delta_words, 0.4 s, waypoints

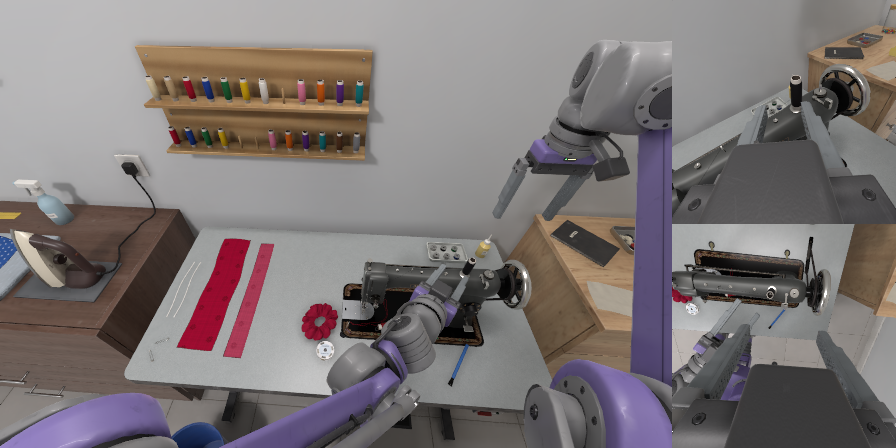R 349 362 381, 0 100 0, 100 0 -7, 80. L 261 538 359, 60 30 74, 78 0 -63, 40. Camera 795, 0 72 70, 100 0 0

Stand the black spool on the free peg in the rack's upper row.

R right 0 L right 45 down 12 away 26 tipaway 2 cw 1 tipright 2
